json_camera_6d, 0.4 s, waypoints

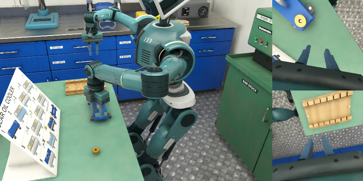R -249 -221 1446, -1 85 52, -97 12 -23, 28. L -166 95 1070, -2 85 52, 75 36 -56, 41. Base. Camera 750, 2 -85 -52
{"right": {"position": [-0.249, -0.221, 1.446], "rotation": [0.259, 0.507, -0.822, -0.966, 0.125, -0.228], "gripper": 0.028}, "left": {"position": [-0.166, 0.095, 1.070], "rotation": [0.666, -0.380, 0.642, 0.746, 0.362, -0.559], "gripper": 0.041}, "base": [0.000, 0.000, 0.000]}

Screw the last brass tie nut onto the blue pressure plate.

{"right": {"position": [-0.250, -0.221, 1.446], "rotation": [0.259, 0.507, -0.822, -0.966, 0.125, -0.228], "gripper": 0.028}, "left": {"position": [-0.163, 0.131, 1.032], "rotation": [-0.023, -0.524, 0.851, 1.000, 0.005, 0.030], "gripper": 0.041}, "base": [0.000, 0.000, 0.000]}
